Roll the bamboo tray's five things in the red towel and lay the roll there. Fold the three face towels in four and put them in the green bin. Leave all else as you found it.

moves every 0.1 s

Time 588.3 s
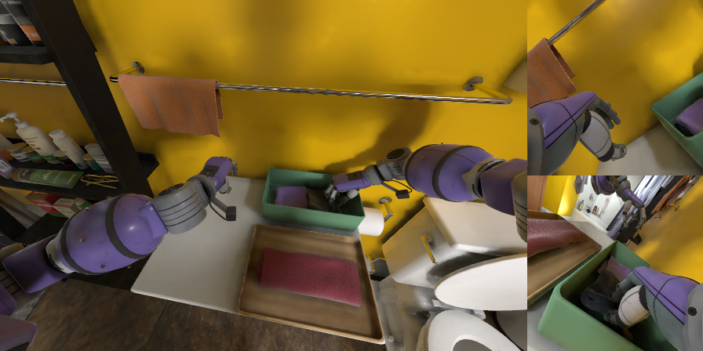C545 R559624345486599503402486516006t520533625i525555626m507553625r489543556e589543280 L473594342508588548486548414036t515479624i523427626m506427625r490460566e395576270 E509545

hold
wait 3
R501501500
hold
hold
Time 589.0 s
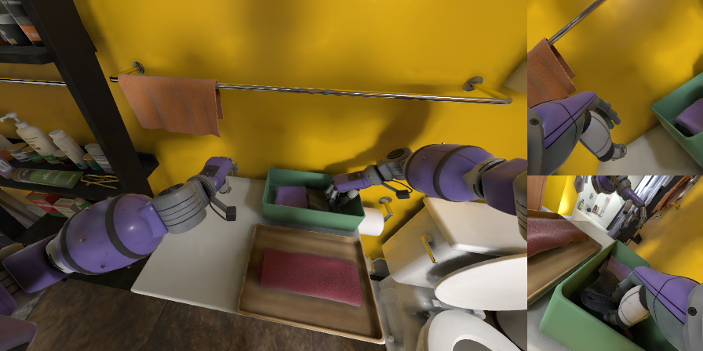C545 R559624345486599503402486516006t520533625i525555626m507553625r489543556e589543280 L473594342508588548486548414036t515479624i523427626m506427625r490460566e395576270 E509545

hold
R500500500499499499500t497520493i497490496m499494497r501500501
R501500500499500497500t497509496i499499498m499502499r501499504
R501500500499500496500t496497499i500511500m500512500r501497507
R502500499499500495500t496492499i500514500m500514500r500499506e502496499
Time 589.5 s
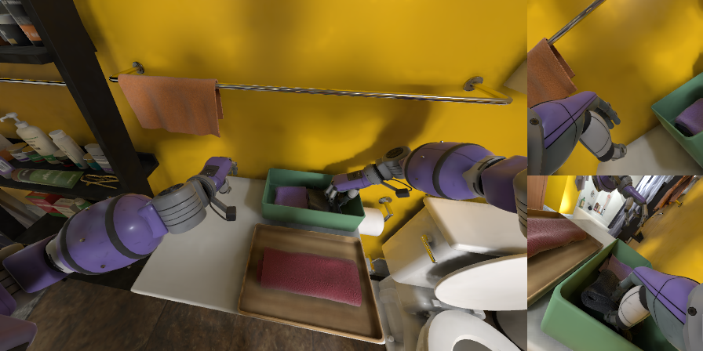C545 R560624345490599501402490516011t518533624i524559626m506558624r490541559e589542281 L473594342508588548486548414036t515479624i523427626m506427625r490460566e395576270 E509545

R501500500499500494500t496491500i499511500m500513501r500499506
R501500500500500493500i499506499m500506501r500500504
R501500500500500493500t499498500i500501499m500501500e502496500
R502500499499500494500i500499500m500499500
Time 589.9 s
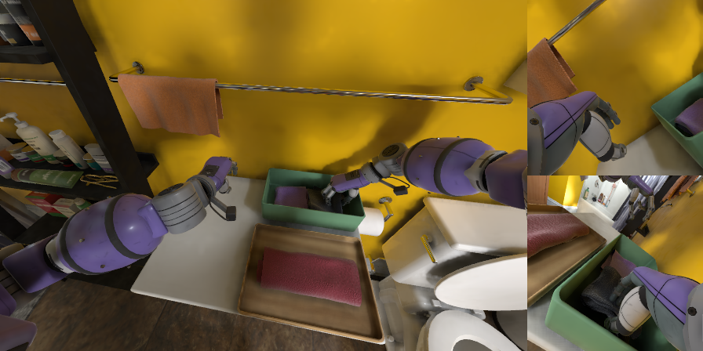C545 R560624344499600501401499516030t515524624i523570625m506570625r490540566e590540281 L473594342508588548486548414036t515479624i523427626m506427625r490460566e395576270 E509545

R502500500499500494500
R502499500499500494500
R502499500499500494500e499497502
R502500500499500494500
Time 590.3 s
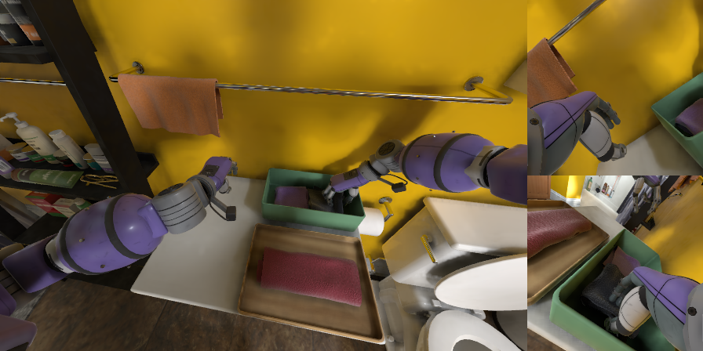C545 R562624344508600499402508516029t515525624i523569626m506569625r490540566e589538281 L473594342508588548486548414036t515479624i523427626m506427625r490460566e395576270 E509545

R502500499499500495500
R502499500499500495500
R502499500499500494500
R502500500499500494500e499498500
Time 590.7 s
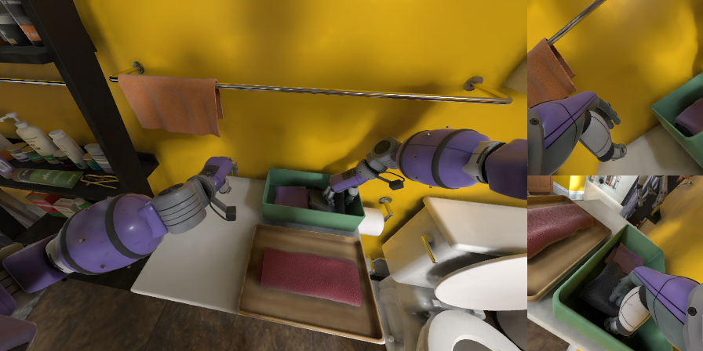C545 R563624344515599498402515516029t515525624i523569626m506569625r490540566e588536282 L473594342508588548486548414036t515479624i523427626m506427625r490460566e395576270 E509545

R502500499499500496500
R502500499499500497500
hold
hold
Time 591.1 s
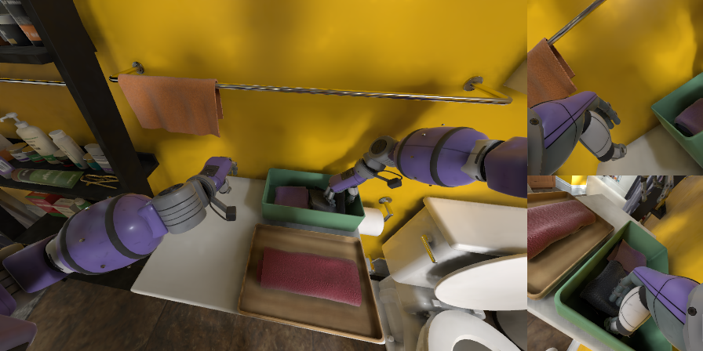C544 R568621340520598496404521517029t515525624i523569626m506569625r490540566e592533278 L477591339508588548484548414036t515479624i523427626m506427625r490460566e399573268 E509545

R500499500t500498500i500503500m500503500
R500497500t500497500i500504500
R500495500m500503500
R499493500
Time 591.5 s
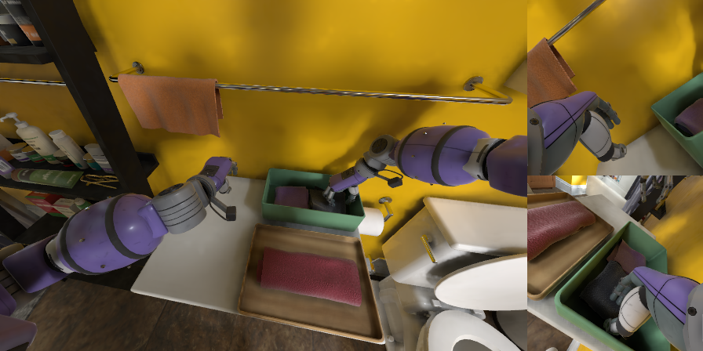C544 R568620340520598496404521517034t514522624i523572626m506571625r490540566e592532278 L477591339509588548484548414036t515479624i523427626m506427625r490460566e399573268 E509545

R499491500
R500489500
R500488500
R499487501
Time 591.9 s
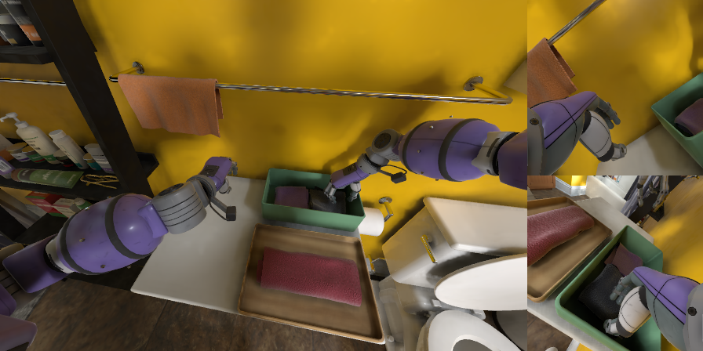C545 R564618344521598497404521516036t514522624i524573626m506572625r490540566e589532282 L473594342508588548486548414036t515479624i523427626m506427625r490460566e395576270 E509545

R498486500500501501500
R499484500500502502500
R499483500501502503500
R498483499501503503500
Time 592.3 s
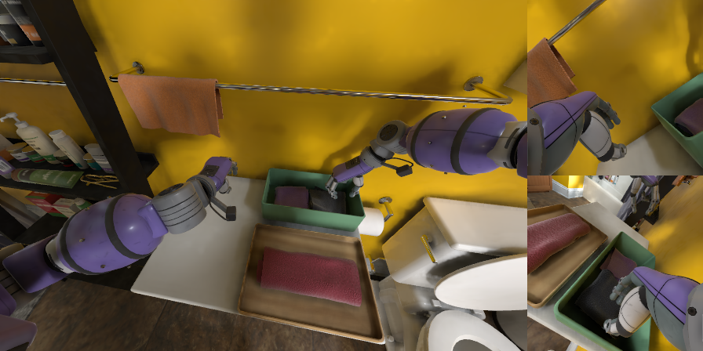C545 R563612344518598497403518518036t514522624i524573626m506572625r490540566e591528280 L473594342508588548486548414036t515479624i523427626m506427625r490460566e395576270 E509545

R497482499500504503500
R497483499500504504500
R497485499501506505500
R497488497502509505500
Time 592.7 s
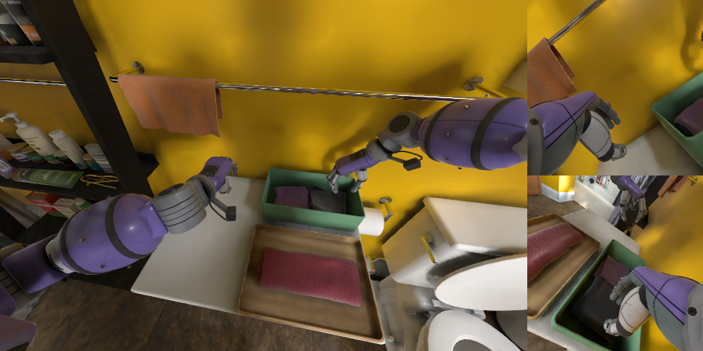C545 R562605344513599497404514523036t514522624i523573626m506572625r490540566e594524277 L473594342508588548486548414036t515479624i523427626m506427625r490460566e395576270 E509545

R496490496502511506500
R495493495502513508500
R494494495503514508500
R494495494504515508500
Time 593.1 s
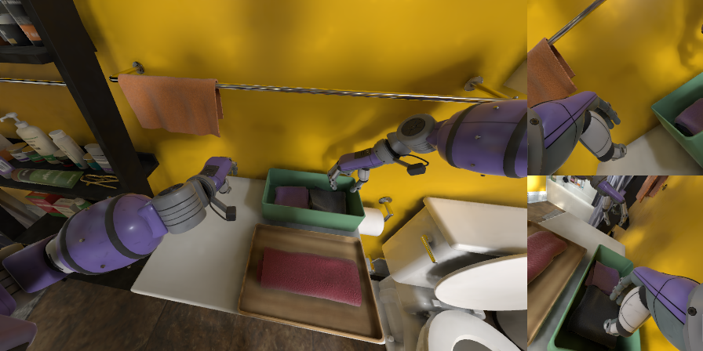C545 R559601342502600499409502542036t514522624i523573626m506572625r490540566e600522271 L473594342508588548485548414036t515479624i523427626m506427625r490460566e395576270 E509545

R494495494504515508500
R495495493504514507500e515501482
R495496494504512506500e514502482
R496496496504510505500
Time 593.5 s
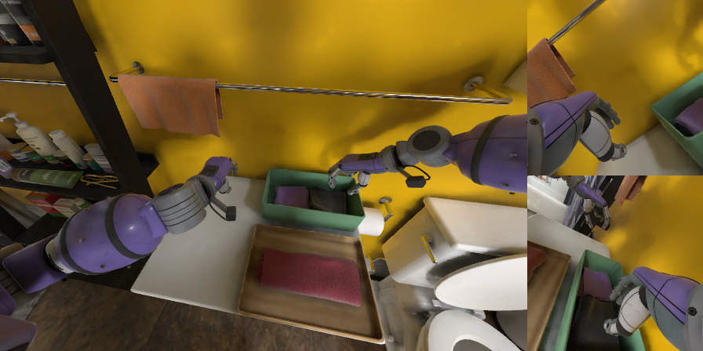C545 R556599340494600505419492558036t514522624i523573626m506572625r490540566e606521264 L473594342508588548485548414036t515479624i523427626m506427625r490460566e395576270 E509545

R497497497503507504500
R498498498502504502500
R499500499501502501500
hold
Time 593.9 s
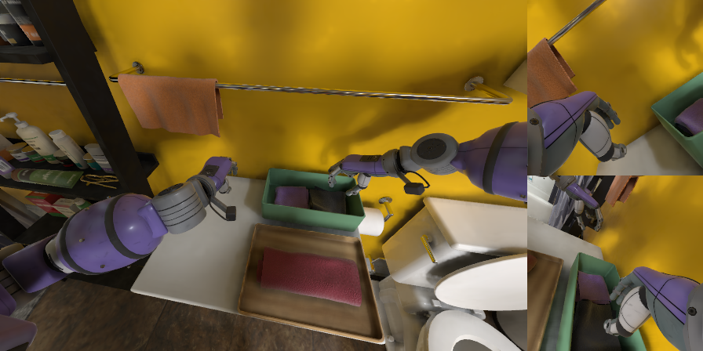C545 R555598339490599509425486565036t514522624i523573626m506572625r490540566e608520261 L473594342508588548485548414036t515479624i523427626m506427625r490460566e395576270 E509545

hold
B499501500
B497505500
B493510500
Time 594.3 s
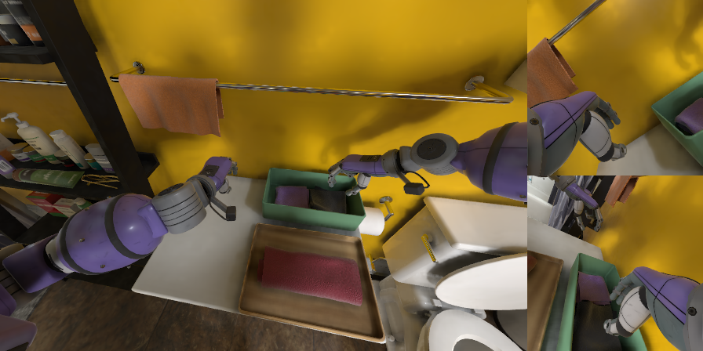C545 R555598339489599509425486565036t514522624i523573626m506572625r490540566e608520261 L473594342508588548485548414036t515479624i523427626m506427625r490460566e395576270 E509545

B490515500
B486520500
B483524500
B480528500
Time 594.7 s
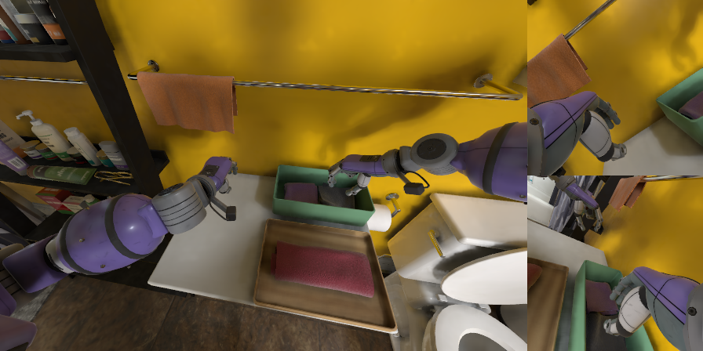C544 R557598338489599509425486565036t514522624i523573626m506572625r490540566e610520261 L475594341508588548486548414036t515479624i523427626m506427625r490460566e398576269 E509545

B479531500
B477534500
B475537500
B473538500
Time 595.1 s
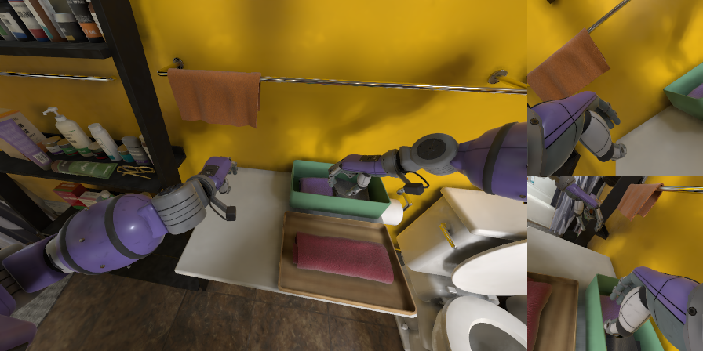C545 R558597336489599509425486565036t514522624i523573626m506572625r490540566e611519258 L476592339508588548486548414036t515479624i523427626m506427625r490460566e398574266 E509545

B474538500
B473538500
B474537500
B475536500
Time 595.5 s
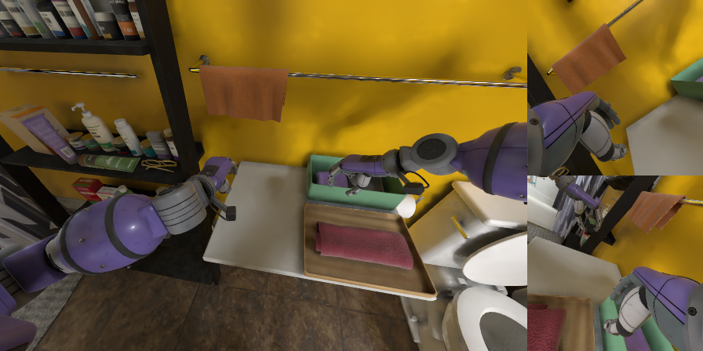C545 R555598334489599509425486565036t514522624i523573626m506572625r490540566e610520257 L473594337508588548485548414036t515479624i523427626m506427625r490460566e397576266 E509545

B478533500
B479531500
B481527500
B484523500
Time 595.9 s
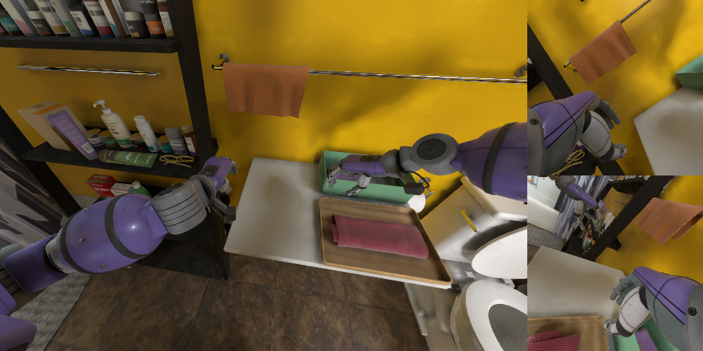C545 R559597337490599509425486565036t514522624i523573626m506572625r490540566e613520260 L477593340508588548485548414036t515479624i523427626m506427625r490460566e401575269 E509545

B487518500
B491514500
B494509500
hold
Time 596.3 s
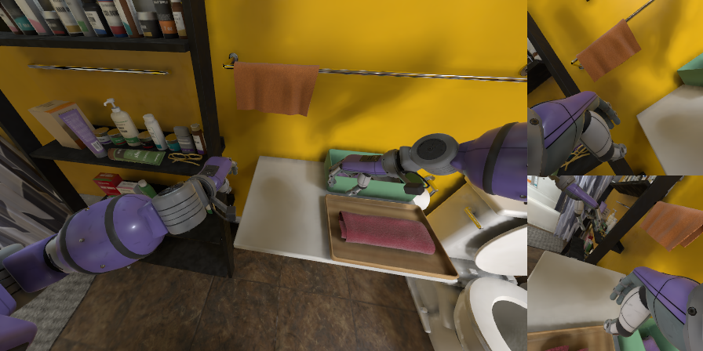C544 R558598337489599509425486564036t514522624i523573626m506572625r490540566e613520260 L476593339508588548486548414036t515479624i523427626m506427625r490460566e400575267 E509545

hold
hold
hold
hold
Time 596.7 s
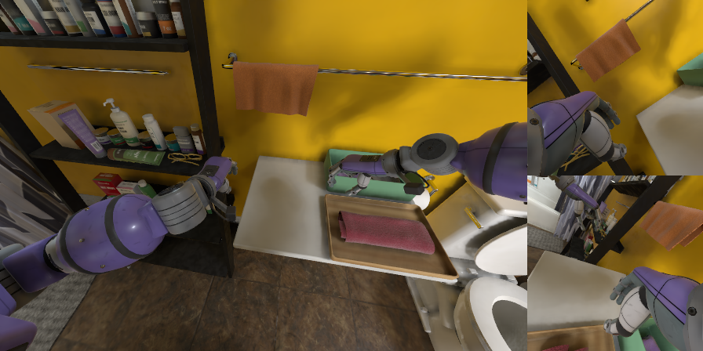C544 R558598337489599509425486564036t514522624i523573626m506572625r490540566e612520260 L476593339507588548486548413036t515479624i523427626m506427625r490460566e399575266 E509545

hold
hold
R499499501501501501500 L501499501
R497497501502502502500 L500498502501500500500
R495494502504504504500 L501495504503500500500
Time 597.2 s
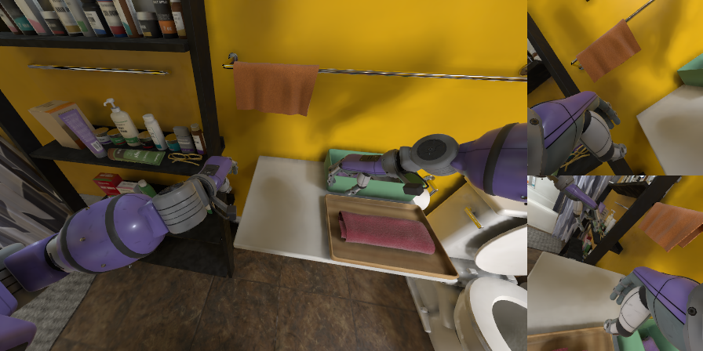C544 R558597337488599511426484565036t514522624i523573626m506572625r490540566e613520259 L476593340507587548486549414036t515479624i523427626m506427625r490460566e400575267 E509545

R493491503506506506500 L501493506504500499500
R490488503508508508500 L502491508505500499500
R488486504510509510500 L502489510505500499500
R487486505511510510500 L503488510506500499500
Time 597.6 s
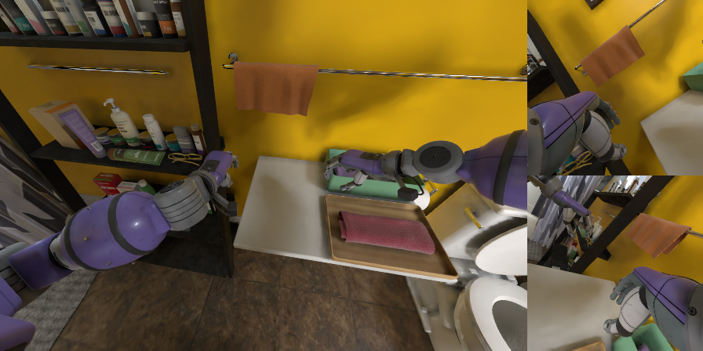C544 R554593339481596521434472569036t514522624i523573626m506572625r490540566e615520256 L477590343508584553487554417036t515479624i523427626m506427625r490460566e401576268 E509545

R487487505511510510500 L503489510506500499500
R486486504511510509500 L503489510506499499500
R486486504512510509500 L502489510506499499500
R485486505512510508500e500506501 L502489510506500499500
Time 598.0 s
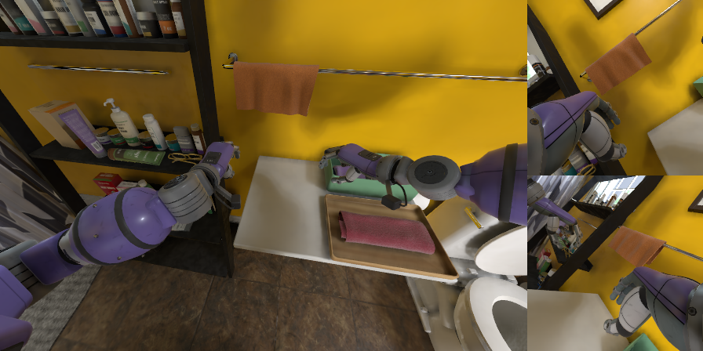C544 R548586342472586542452449571036t514522624i523573626m506572625r490540566e615519256 L478584348509579561488562422036t515479624i523427626m506427625r490460566e403577269 E509545

R486487505512510507500e500512503 L503489511506500499500
R486486505513510507500e500516504 L503488511506500499500e504500506
R486486505513510507500e498519506 L503488510506500499500e504498505
R486484507513511506500e496517509 L503485511507500499500
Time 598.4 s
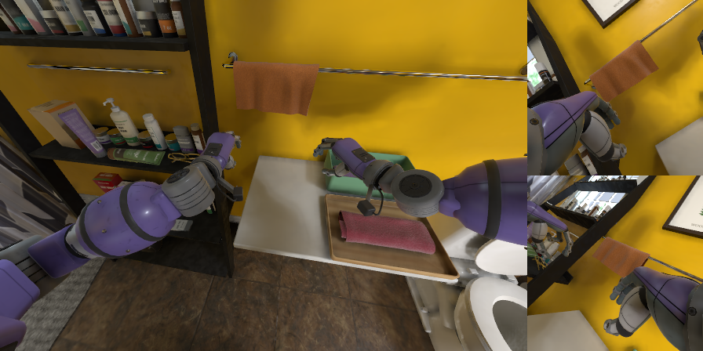C544 R542579345471574561469432567036t514522624i523573626m506572625r490540566e614525257 L480578353510573568489568428036t515479624i523427626m506427625r490460566e404577271 E509545

R486484509512512505500e491514515 L503486512507500499500
R486482512511513504500 L503483513509500499500
R486480514511514503500 L503480513510500498500
R487480515510515502500 L503479513511500498500
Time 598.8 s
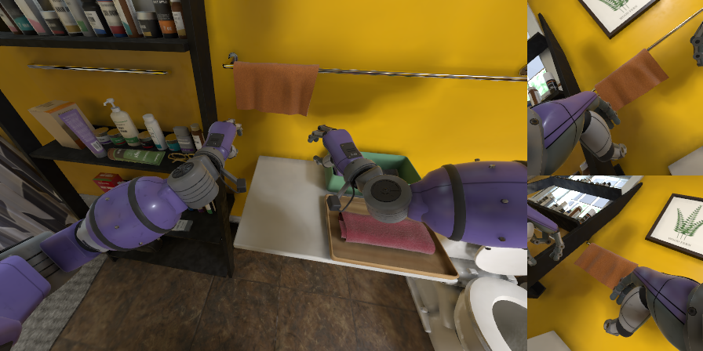C544 R537572349478563575483422560036t514522624i523573626m506572625r490540566e609530265 L481572357511565575490576435036t515479624i523427626m506427625r490460566e407578273 E509545

R487478516510515502500 L503479514511500498500
R486478517510515501500e472503528 L503479515512500498500
R486479517510515500500e471502527 L503478515512500498500
R486477517511514500500e468503526 L503478515512500498500
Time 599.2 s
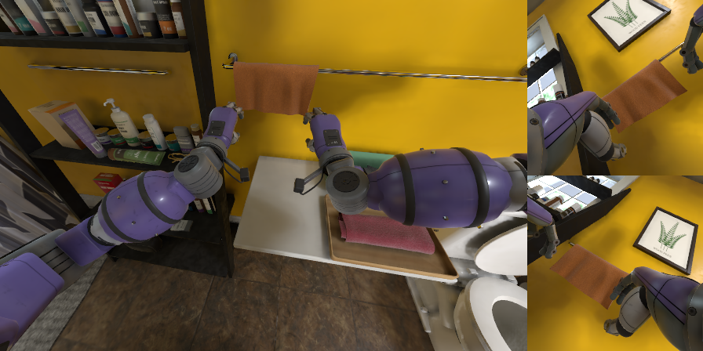C544 R531562357497549587498413549036t514522624i523573626m506572625r490540566e598531277 L482562365513550586493586450036t515479624i523427626m506427625r490460566e410579275 E509545

R488477517511513500500e468505523 L503478514512500498500
R491477516511511499500e473502518 L503478514512500498500
R493477515512509499500e477501514 L503477514512500498500
R497476514513505498500e482499510 L503476513513500498500
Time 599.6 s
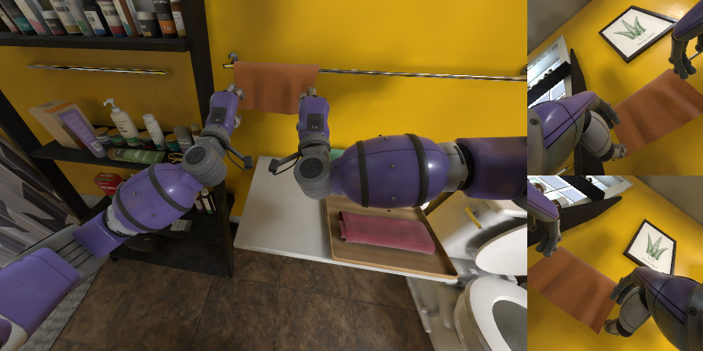C544 R528551364512534593504406534036t514522624i523573626m506572625r490540566e587532284 L484551371514534593495594466036t515479624i523427626m506427625r490460566e415580278 E509545

R500477514513503498500 L502476513514500498500
R501477513513501498500 L502477513513500498500
R501477513513500498500 L502477513513500498500
R502480513511500498500 L502480512511500498500e512499509
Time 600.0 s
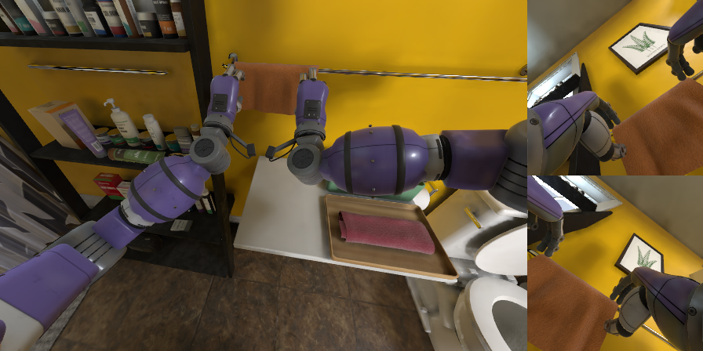C544 R528541370515516598502401516036t514522624i523573626m506572625r490540566e583532286 L484541377514516598498599484036t515479624i523427626m506427625r490460566e421582281 E509545

R503483513509500499500 L502484512509500499500
R502488512506499499500 L502488512506500499500
R502492512504500499500e494497503 L502492512504501499500
R502495510503500500500e492497504 L502494511503500499500
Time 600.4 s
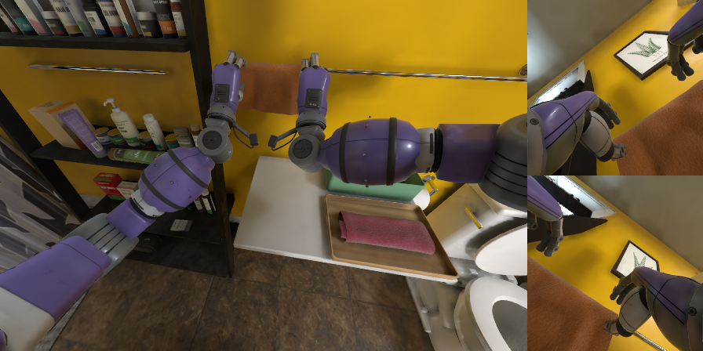C544 R529535376515506599501400506036t514522624i523573626m506572625r490540566e580531288 L485535382515506599499600494036t515479624i523427626m506427625r490460566e425580285 E509545

R501496509502500500500 L501496509502500500500
R500497506 L501497506
R500499503 L500499504501500500500
L500500502
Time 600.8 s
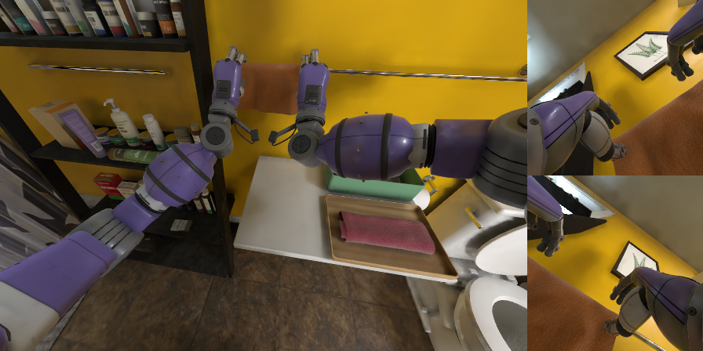C544 R529534378515504599501400504036t514522624i523573626m506572625r490540566e579531288 L486533385515504599499600496036t515479624i523427626m506427625r490460566e427580286 E509545

R501500501
hold
hold
R500499501 L500499501
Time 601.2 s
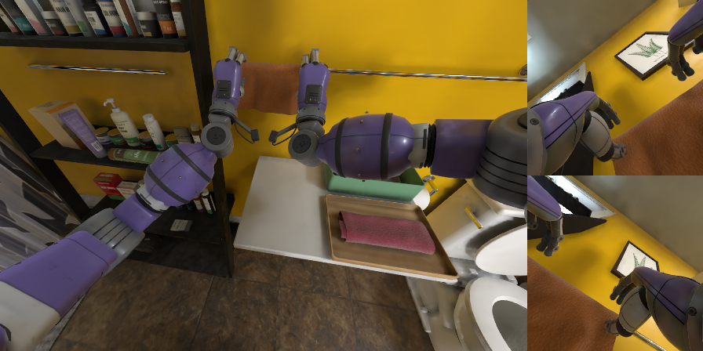C544 R529534379515504599501400504036t514522624i523573626m506572625r490540566e579531288 L486533385515503599499600497036t515479624i523427626m506427625r490460566e427580286 E509545

R501499502 L501499502
R501498504 L501498504
R501497506 L501497506
R501497507 L501497507
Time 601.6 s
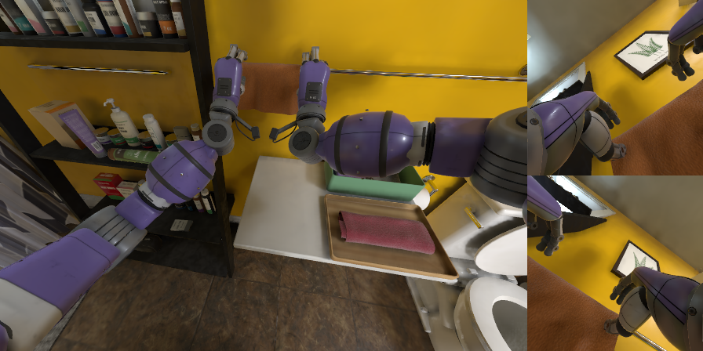C544 R529533381515504599501400504036t514522624i523573626m506572625r490540566e578531288 L486532387515503599499600497036t515479624i523427626m506427625r490460566e428579287 E509545

R501497508 L501497508
R501498508 L502498508
R501499507 L501498508
R501500506 L501499506
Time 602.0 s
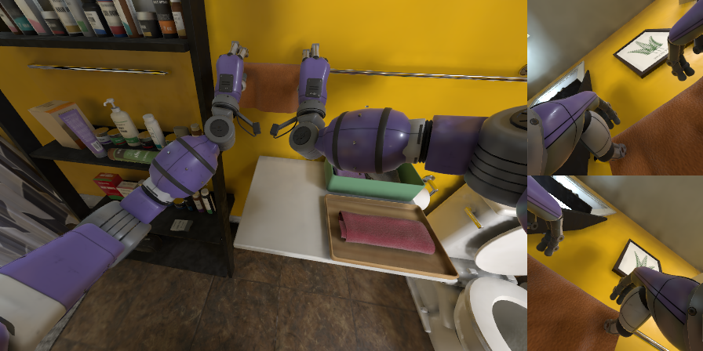C544 R530532384515504599501400504036t514522624i523573626m506572625r490540566e577531289 L486532390515503599499600497036t515479624i523427626m506427625r490460566e430578289 E509545

R501500505 L501500505
R500500503 L501500503
R500500502 L500500502
L500500501
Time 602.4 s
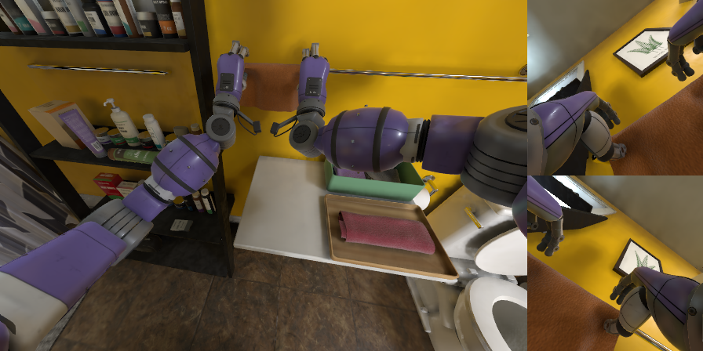C544 R530532385515504599501400504036t514522624i523573626m506572625r490540566e576531289 L487532392515503599499600497036t515479624i523427626m506427625r490460566e431577290 E509545

hold
hold
hold
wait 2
Rt501504500i500496500m500496500 Lt500497500i500505500m500504500
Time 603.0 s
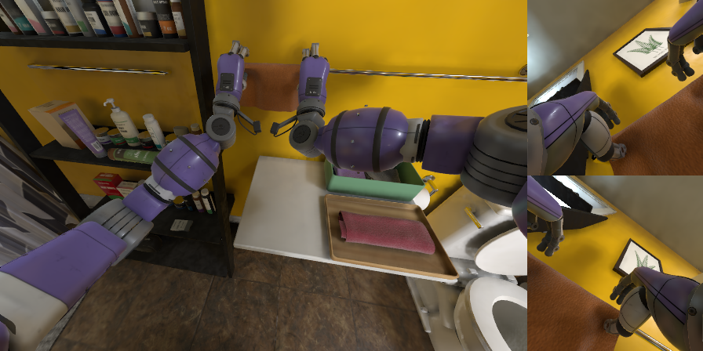C544 R530532385515504599501400504036t514522624i523573626m506572625r490540566e576531289 L487532392515503599499600497036t515479624i523427626m506427625r490460566e431577290 E509545

R500501500t501506500i500494500m500495500 L500501500t500495500i500506500m500505500
R500502500i500494500m500495500 L500502500i500507500m500505500
R500502500t500505500i500494500m500495500 L500503500t500496500i500507500m500505500
R500502500t500504500i500494500m500495500 Lt500496500i500507500m500505500
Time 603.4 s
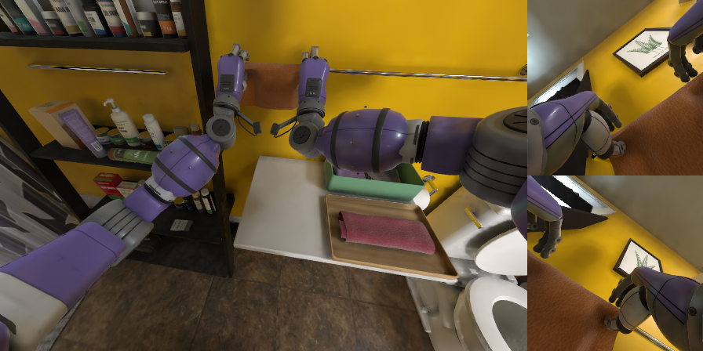C544 R530532385515504599501400504023t515527625i524565626m506565625r490540566e576531289 L487532392515503599499600497023t515474624i524436626m506434626r490460566e431577290 E509545

R500502500t500504500i500494500m500495500 L500502500t500496500i500507500m500505500
R500502500t500505500i500494500m500495500 L500502500t500495500i500507500m500505500
R500502500t500505500i500494500m500495500 L500502500t500495500i500507500m500505500
Rt500506500i500493500m500494500 Lt500495500i500509499m500506500
